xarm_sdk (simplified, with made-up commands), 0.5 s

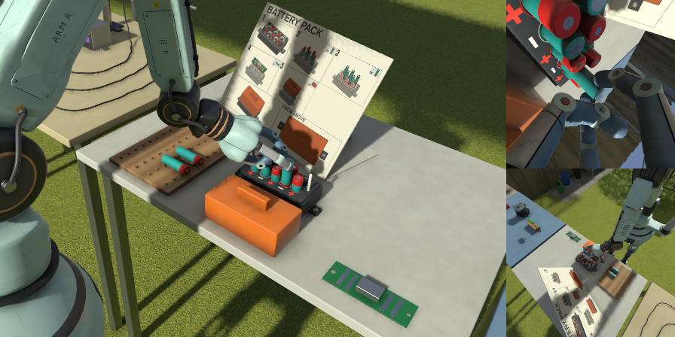R 463 -148 98, 56 -59 -58, 40 -41 82, 24, tips 0 28 102, 15 4 144, -15 5 145. Base. Camera -210 -535 662, 66 45 -60, 60 -80 6
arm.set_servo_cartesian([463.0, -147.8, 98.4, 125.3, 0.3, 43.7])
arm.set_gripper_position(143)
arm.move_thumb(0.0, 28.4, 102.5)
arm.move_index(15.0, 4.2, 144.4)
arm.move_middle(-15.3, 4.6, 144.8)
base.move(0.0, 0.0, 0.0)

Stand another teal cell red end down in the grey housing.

arm.set_servo_cartesian([463.2, -147.9, 80.1, 125.2, 0.3, 43.8])
arm.set_gripper_position(54)
arm.move_thumb(0.0, 28.2, 101.8)
arm.move_index(-3.5, 2.5, 135.6)
arm.move_middle(3.3, 2.9, 135.8)
base.move(-0.2, -0.1, 0.0)
